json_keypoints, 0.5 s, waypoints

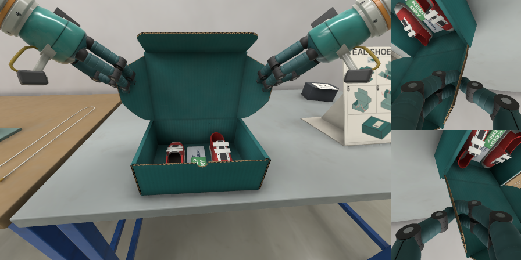R 525 -159 982, 47 55 -69, -56 79 25, 0, tips 0 -8 145, 12 5 145, -12 9 147. L 514 150 982, 49 -52 -70, 51 82 -25, 0, tips 0 10 144, 12 -2 144, -12 -7 146. Base. Head 0 32. Camera 197 0 1061, 85 0 -52, 0 -100 0
{"right": {"points": [469.0, -224.8, 1065.7, 530.5, -166.8, 979.9, 519.2, -151.0, 984.9], "thumb": [0.0, -7.8, 144.9], "index": [11.5, 4.7, 144.7], "middle": [-11.5, 8.6, 146.9]}, "left": {"points": [455.0, 212.8, 1065.9, 518.9, 158.6, 979.3, 508.6, 142.2, 984.3], "thumb": [0.0, 10.4, 144.5], "index": [11.5, -2.3, 143.9], "middle": [-11.5, -7.3, 145.8]}, "base": [0.0, 0.0, 0.000], "head": [0.000, 0.551]}

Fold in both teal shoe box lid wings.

{"right": {"points": [425.6, -172.3, 1051.3, 510.1, -137.7, 972.8, 504.4, -119.1, 977.4], "thumb": [0.0, 11.1, 134.9], "index": [11.5, -8.4, 138.3], "middle": [-11.5, -9.2, 137.9]}, "left": {"points": [415.2, 160.2, 1051.6, 500.8, 130.2, 972.4, 496.3, 111.3, 977.2], "thumb": [0.0, -7.2, 135.4], "index": [11.5, 8.6, 138.0], "middle": [-11.5, 7.6, 138.8]}, "base": [0.0, -0.1, 0.000]}
